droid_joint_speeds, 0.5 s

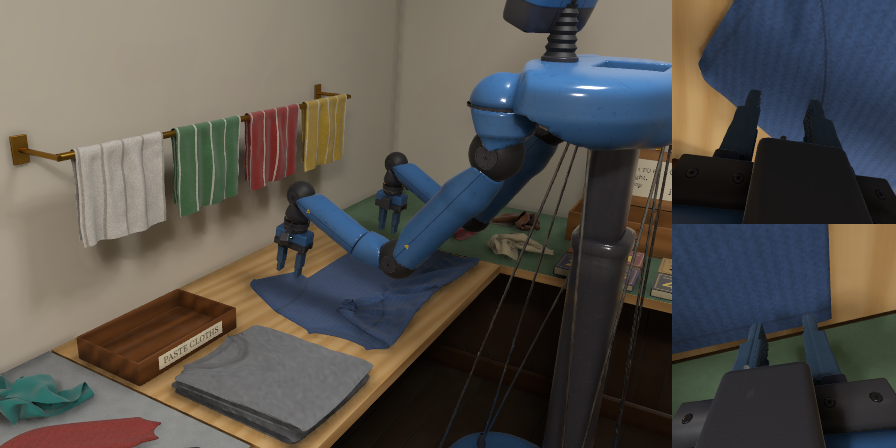R joints 12 27 88 1 -111 -100, 591 -317 58, 8 0 -100, 100 -2 8, 36. L joints -4 31 84 -1 -105 -80, 639 176 70, 18 0 -98, -98 -10 -18, 44. Torso joints 617. Base. Camera -316 1478 769, 50 -80 -33, -85 -53 2

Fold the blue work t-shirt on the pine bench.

[-0.03, 0.25, -0.46, -0.02, 0.07, -0.02, 0.61, 0.02, 0.47, -0.89, 0.00, 0.34, -0.19, 0.53, 0.000, 0.000, 0.000, 0.000]
